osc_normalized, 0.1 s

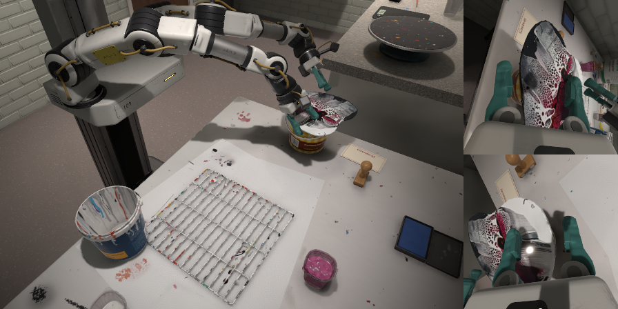R 660 95 162, 55 15 -82, -23 -92 -32, 55. L 637 297 169, 75 -38 -53, -2 -83 56, 72. Camera 866 -613 724, -39 60 -70, 84 54 0

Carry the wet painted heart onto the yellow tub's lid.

[-0.075, -0.063, 0.088, 0.000, 0.000, 0.000, -1.00, -0.083, 0.024, 0.089, 0.000, 0.000, 0.000, -1.00]
